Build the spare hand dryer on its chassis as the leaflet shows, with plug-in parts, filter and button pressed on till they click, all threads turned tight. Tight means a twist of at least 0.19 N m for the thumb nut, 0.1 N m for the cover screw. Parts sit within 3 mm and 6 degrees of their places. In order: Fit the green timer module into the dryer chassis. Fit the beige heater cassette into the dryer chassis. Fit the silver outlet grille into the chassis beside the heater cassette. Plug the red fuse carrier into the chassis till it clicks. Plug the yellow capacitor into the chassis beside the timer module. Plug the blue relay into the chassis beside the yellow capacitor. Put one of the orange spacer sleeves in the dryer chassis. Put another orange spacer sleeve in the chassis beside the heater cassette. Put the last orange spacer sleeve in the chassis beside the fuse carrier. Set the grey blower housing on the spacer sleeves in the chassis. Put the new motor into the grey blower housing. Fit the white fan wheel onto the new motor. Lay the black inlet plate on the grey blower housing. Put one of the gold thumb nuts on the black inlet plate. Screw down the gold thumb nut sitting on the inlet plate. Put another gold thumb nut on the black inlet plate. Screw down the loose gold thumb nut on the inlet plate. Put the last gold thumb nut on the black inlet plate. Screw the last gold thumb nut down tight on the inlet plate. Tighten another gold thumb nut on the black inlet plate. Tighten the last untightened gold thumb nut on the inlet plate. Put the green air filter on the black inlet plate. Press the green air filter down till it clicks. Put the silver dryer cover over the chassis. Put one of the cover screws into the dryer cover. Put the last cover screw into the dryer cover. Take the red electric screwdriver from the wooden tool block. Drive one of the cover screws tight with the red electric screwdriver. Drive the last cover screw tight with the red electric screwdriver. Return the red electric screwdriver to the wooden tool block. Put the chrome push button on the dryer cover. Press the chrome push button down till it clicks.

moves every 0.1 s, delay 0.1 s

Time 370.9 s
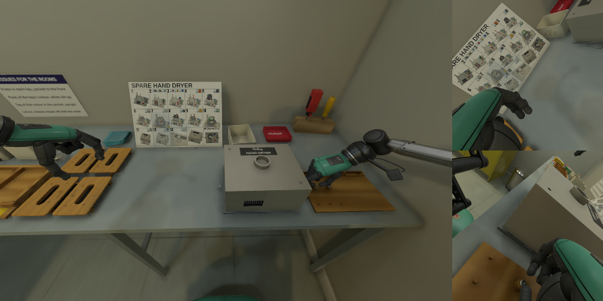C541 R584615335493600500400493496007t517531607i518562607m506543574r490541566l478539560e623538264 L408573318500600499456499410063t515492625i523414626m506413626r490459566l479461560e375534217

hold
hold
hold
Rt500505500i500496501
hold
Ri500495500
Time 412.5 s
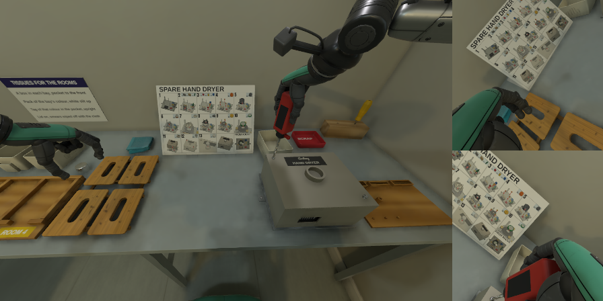C541 R542549345500600501486499599034t503523622i522568625m506575625r486565622l473567609e613507268 L408573318500600499456499410063t515492625i523414626m506413626r490459566l479461560e375535217

R502502500500495500500i500472489r502499499
R501502499500496499500t524554470i499471489r501501500
R500502499500496499500i498470488r501502500
R500501500499495500500
R500498500499495500500t521553470i496468487m499477492r501501500
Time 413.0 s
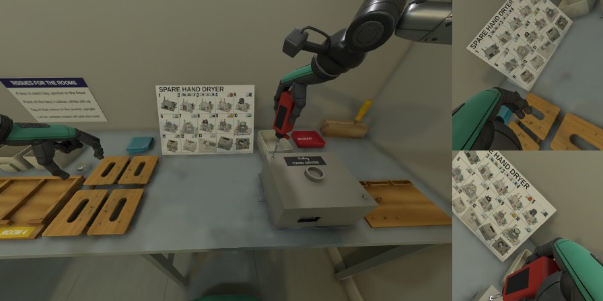C541 R542549345500600501473499596035t511522624i529569625m506575625r487564621l473567609e615509268 L408573318500600499456499410063t515492625i523414626m506413626r490459566l479461560e375535217

R500494499500496500500i488469486r500494498
R500488499
R501481500t515554470i494468487m500478493r500496499
R501477501501502500500t508553472i498470488m501480494r500502501
Rr500504501
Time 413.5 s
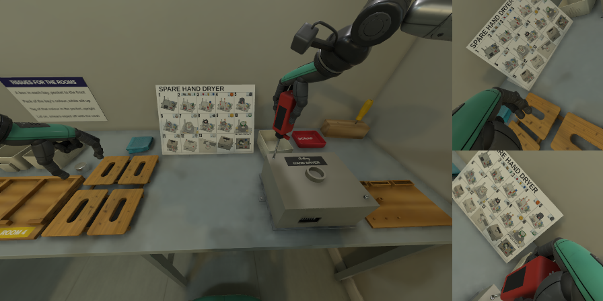C541 R542548344501600498466502594036t514522624i522571626m503575626r487561620l473567609e615509267 L408573318500600499456499410063t515492625i523414626m506413626r490459566l479461560e375535216

R500478499
hold
Ri502466487r501501501
hold
hold
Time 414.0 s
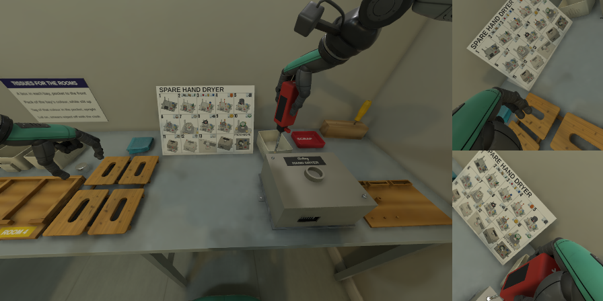C541 R542542345500600500468500595036t514524624i521574626m502575626r487562620l473567609e615508268 L408573318500600499456500410063t515492625i523414626m507413626r490459566l479461560e375535218

Rt506550473m501478492r500502500
hold
hold
R500499499t510550473r500495499
hold
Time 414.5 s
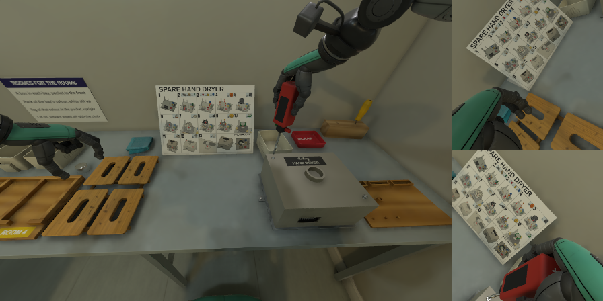C541 R542543344500600500468500595035t511524623i528571625m505577627r488564621l473567609e614508267 L408573318500600499456499410063t515492625i523414626m507413626r490459566l479461560e375535217

hold
Rt511550473i492468487r500505501
R501498498
R509494492e506501491
R519491485i494467487r500496499e513505482
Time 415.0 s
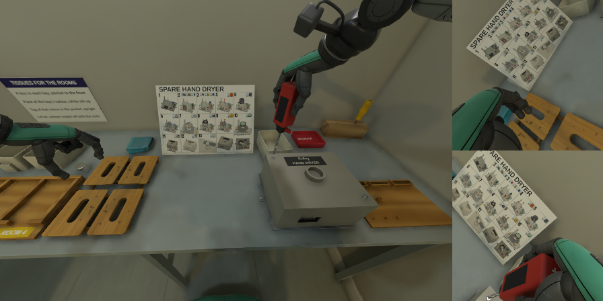C541 R542543344501600500468500595036t513524623i526572626m504577627r488564621l473567609e615508267 L408573318500600499456499410063t515492625i523414626m506413626r490459566l479461560e375535217

R533491476m501477492r501493498e522516471
R544494468e527528463
R550496464500501500500t509551472i496466486r500503501e526535459
R551498463r499506502
R550500463
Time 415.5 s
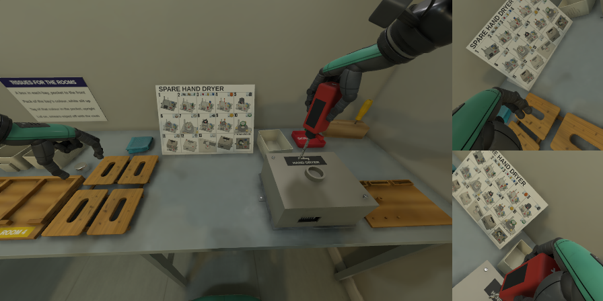C541 R563540329500600501469499595035t516524624i518574625m504575626r488560620l473567609e628524247 L408573318500600499456499410063t515492625i523414626m506413626r490459566l479461560e374535217

R550502463i504465488m502480493r500508502
R550503464499501500500t503549473
R548505466
R537507472
R525508481t502549473i504463486r501506502
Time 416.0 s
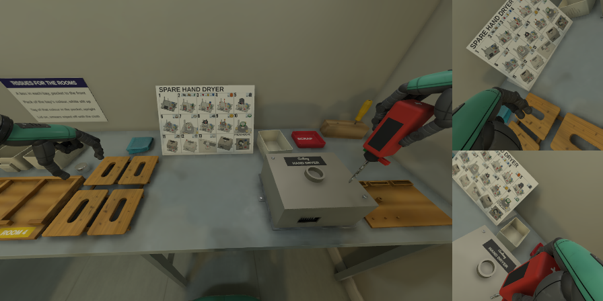C541 R589543311499600500470499595035t517525624i516575626m504575626r487561620l473567609e630547228 L408573318500600499456499410063t515492625i523414626m506413626r490459566l479461560e374535217

R512505491
hold
Rt502549473
R500499500
hold
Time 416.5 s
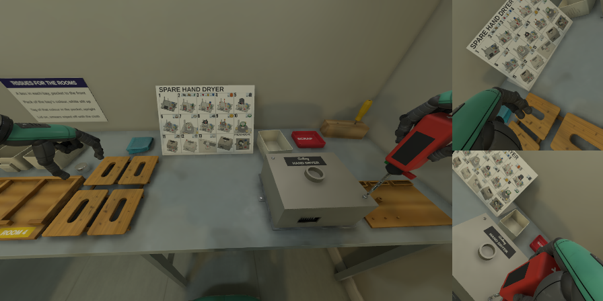C541 R594545307499600500470500595035t516525624i517575625m504575626r487562621l473567609e630550225 L408573318500600499456499410063t515492625i523414626m506413626r490459566l479461560e375535217

R501501499501500499500t502548474m501478492
R501503499502501499500
R501503498502501499500r501502501
R501503499
R500503499
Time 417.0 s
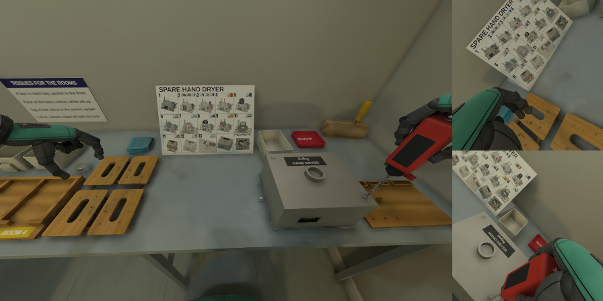C541 R594547307501600502470499596035t512525623i517575625m504576626r487563621l473567609e629552224 L408573318500600499456499410063t515492625i523414626m506413626r490459566l479461560e374535217

R500503499
hold
R500502500500500500500
hold
hold
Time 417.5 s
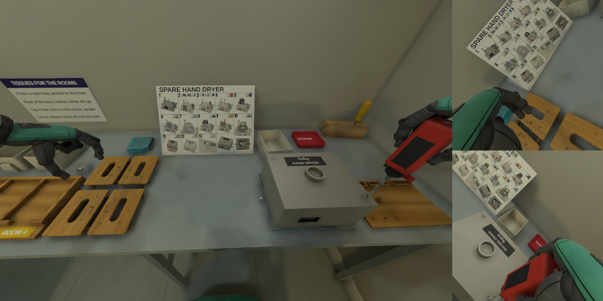C541 R594548307501600502470498596035t512525623i517575625m504576626r487563621l473567609e629552223 L408573318500600499456499410063t515492625i523414626m507413626r490459566l479461560e375535217

hold
hold
hold
hold
hold
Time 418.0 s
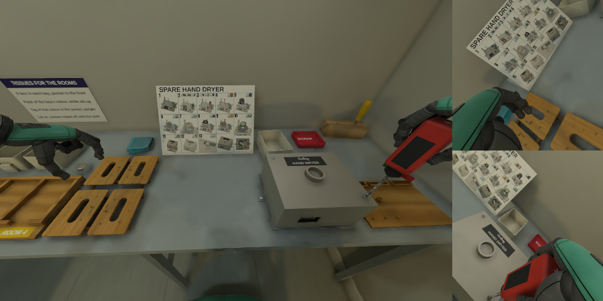C541 R594548307501600502470498595035t511525623i517574625m504577626r487564621l473567609e629552223 L408573318500600499456499410063t515492625i523414626m506413626r490459566l479461560e375535217

R500498500
R500496499
hold
R500497500
Rt504548475
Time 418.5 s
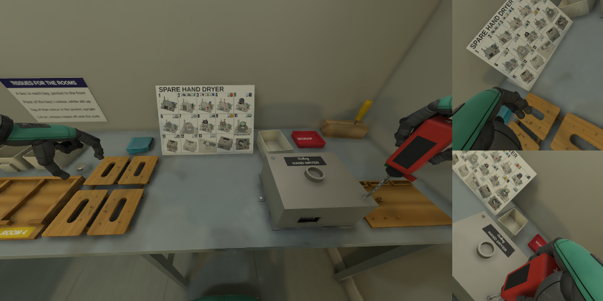C541 R594547307501600502470498596035t511525623i517574625m504576626r487564621l473567609e629552223 L408573318500600499456499410063t515492625i523414626m506413626r490459566l479461560e374535217

hold
hold
hold
Rt509549475i503466487m500477492r502498499
hold
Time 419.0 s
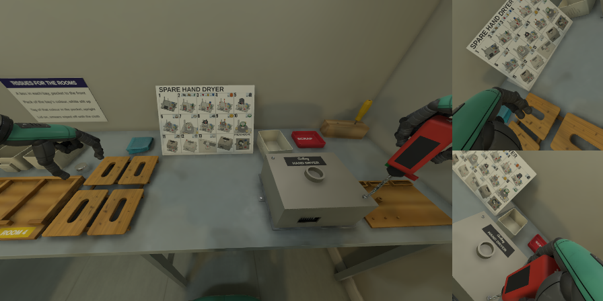C541 R594547307501600502470498596035t507524623i517573625m504576626r486565622l473567609e629551224 L408573318500600499456499410063t515492625i523414626m506413626r490459566l479461560e374535217

Rr502496498
Rt510549474m501478492r502495498
hold
R500499500t511549474r503493498
R499498500501499500500
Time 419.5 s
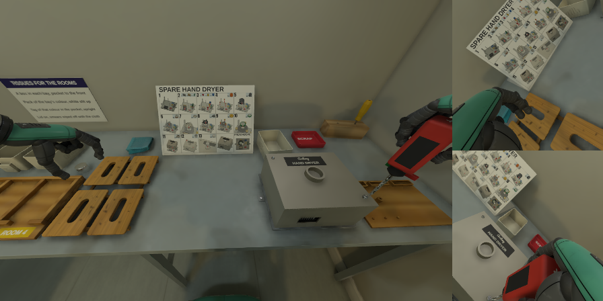C541 R594547307501600502470498596035t507524623i517573625m503576626r486564621l473567609e629551224 L408573318500600499456499410063t515492625i523414626m506413626r490459566l479461560e374535217

R497497499501499501500
R496497499t509550474r502497499
Rm501479493r502499500
hold
hold
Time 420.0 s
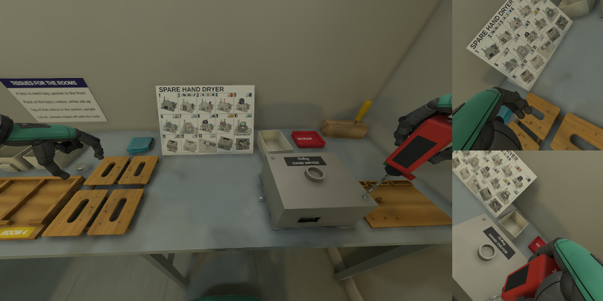C541 R593546307500600503470497595036t510524624i517573625m503576626r486563621l473567609e629551224 L408573318500600499456499410063t515492625i523414626m506413626r490459566l479461560e374535217

R501500500
R501502501r502500500
R501502500499500501500
R500502500
hold
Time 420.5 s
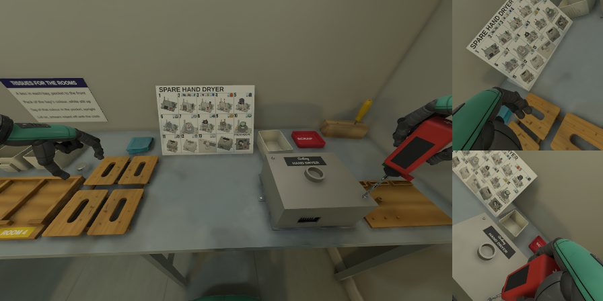C541 R594547307499600502470498595036t510524624i517573625m503576626r486563621l473567609e629552223 L408573318500600499456499410063t515492625i523414626m506413626r490459566l479461560e374535217

hold
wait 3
R500500500
R500502500
R499504500
hold
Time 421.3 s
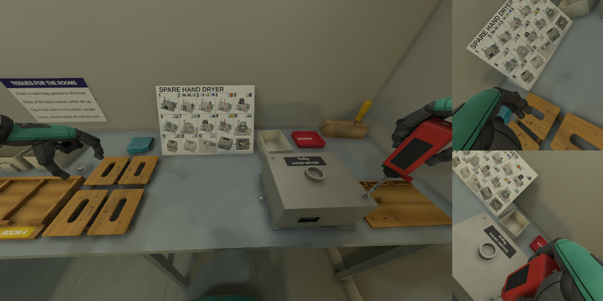C541 R594548307499600502470498595036t510524624i517573625m503576626r486563621l473567609e629552223 L408573318500600499456499410063t515492625i523414626m507413626r490459566l479461560e375535217

R500504500500500500500i503465487r502498500
hold
hold
Ri502466487r502500500
R500504500
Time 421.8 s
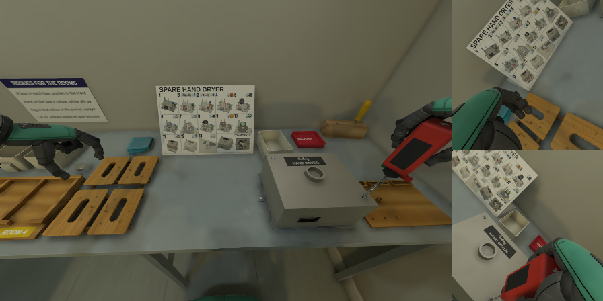C541 R594548307500600503470498595035t510524624i521573626m503576626r487563621l473567609e629552223 L408573318500600499456499410063t515492625i523414626m506413626r490459566l479461560e375535217

Ri500468488m500479493
Ri495473490m499477492r501494498
R501504500t513550474i493475491r501492497
hold
Rt514550474i496472490
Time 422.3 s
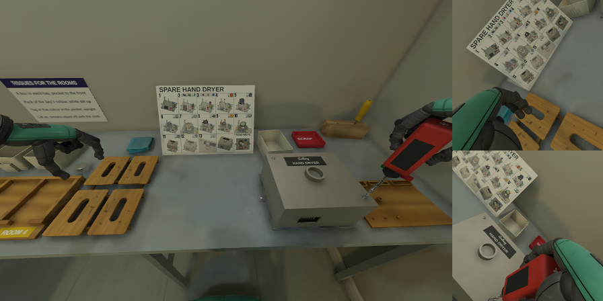C541 R594548307500600503470497595035t508524623i524571626m504577626r487564621l473567609e629552223 L408573318500600499456499410063t515492625i523414626m506413626r490459566l479461560e375535217

Ri497470489m500478493r501494498
R500505500r501496499
Rt511550473r501498500
R501504500
R501504500i497468488r501500500
